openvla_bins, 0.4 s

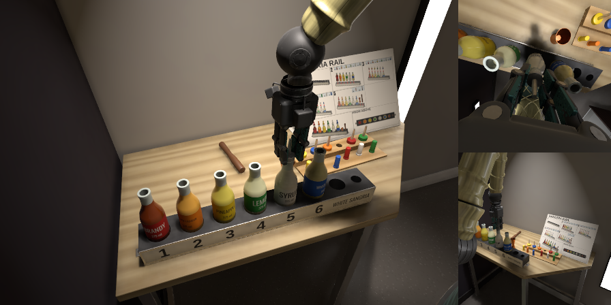R 142 -3 635, 5 79 61, 96 -20 18, 28. Camera 623, -6 -79 -61

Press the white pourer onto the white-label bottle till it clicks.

128 134 133 128 128 128 1
